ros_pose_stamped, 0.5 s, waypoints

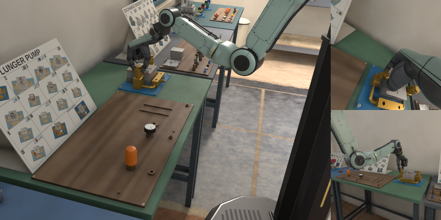R 598 -289 901, 1 0 -100, 90 -43 0, 13, tips 19 34 148, 21 78 150, 8 54 76, -13 52 67. Base. Camera 496 1088 1458, -2 -88 -48, -100 -1 6
pose: {position: {x: 0.5981, y: -0.2889, z: 0.9013}, orientation: {x: 0.845, y: 0.535, z: 0.002, w: 0.002}}
gripper: {position: 0.0127}
thumb: {thumb_x: 0.0190, thumb_y: 0.0342, thumb_z: 0.1483}
index: {index_x: 0.0211, index_y: 0.0778, index_z: 0.1495}
middle: {middle_x: 0.0084, middle_y: 0.0542, middle_z: 0.0759}
ring: {ring_x: -0.0134, ring_y: 0.0522, ring_z: 0.0672}
base: {forward: 0.0000, left: 0.0000, turn_left: 0.000}

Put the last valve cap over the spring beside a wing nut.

pose: {position: {x: 0.5981, y: -0.2887, z: 0.9018}, orientation: {x: 0.845, y: 0.535, z: 0.002, w: 0.002}}
gripper: {position: 0.0209}
thumb: {thumb_x: 0.0188, thumb_y: 0.0267, thumb_z: 0.1483}
index: {index_x: 0.0198, index_y: 0.0850, index_z: 0.1498}
middle: {middle_x: 0.0084, middle_y: 0.0538, middle_z: 0.0779}
ring: {ring_x: -0.0134, ring_y: 0.0512, ring_z: 0.0687}
